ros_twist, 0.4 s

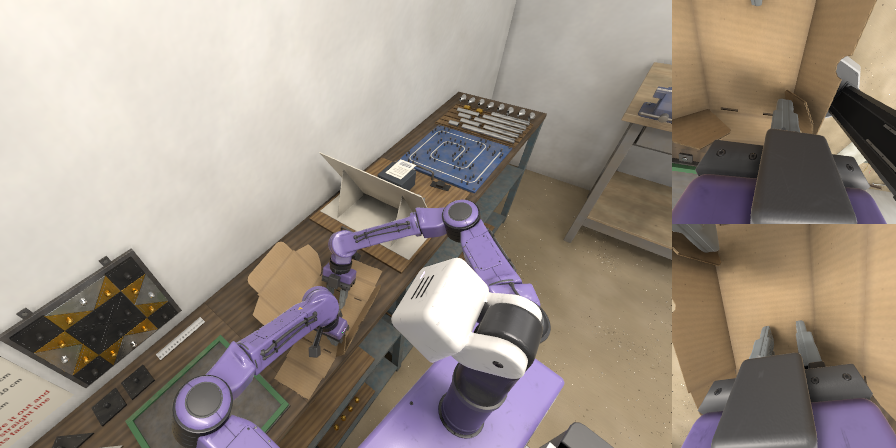R 516 -111 19, -15 38 -91, 93 38 1, 34. L 413 -19 39, -3 -10 -99, -95 -31 6, 0. Base. Camera 27 213 976, 56 -41 -72, -66 -74 -9

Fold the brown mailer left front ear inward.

right_twist: {linear: {x: 0.000, y: 0.000, z: 0.000}, angular: {x: 0.00, y: 0.00, z: 0.00}}
right_gripper: {position: 0.035}
left_twist: {linear: {x: 0.069, y: 0.070, z: 0.128}, angular: {x: 0.01, y: 0.00, z: 0.00}}
left_gripper: {position: 0.040}
cmd_vel: {linear: {x: 0.000, y: 0.000}, angular: {z: 0.000}}
